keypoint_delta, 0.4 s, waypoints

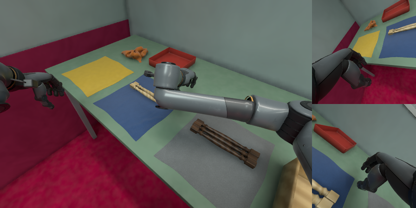R 114 402 492, 18 96 23, 59 -29 76, 37, tips 17 20 123, 26 74 125, 6 74 124, -15 74 121. L -358 354 370, 0 100 4, 2 4 -100, 44, tips 17 -17 123, 26 -77 124, 6 -77 125, -15 -77 121. Base. Head 3 46. Camera 495, 0 72 70, 100 0 0

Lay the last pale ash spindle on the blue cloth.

R596492486498499496493505491t500500500i500500500m500500500r500500500 L500500500500500500500500500t500500500i500500500r500500500 B500500500
